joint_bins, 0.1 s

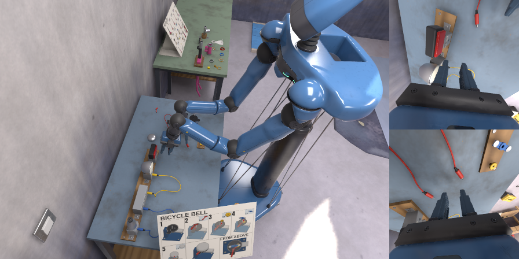R joints -14 17 91 23 -105 -62, 503 -18 69, -8 37 -93, -99 9 12, 29. L joints -17 26 93 -11 -106 98, 605 104 147, 26 11 -96, -96 9 -25, 29. Torso joints 686. Base. Camera 597 886 1281, -11 -63 -77, -99 8 7

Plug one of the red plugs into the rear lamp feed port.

128 127 129 129 127 121 80 128 129 124 128 126 135 80 128 128 128 128
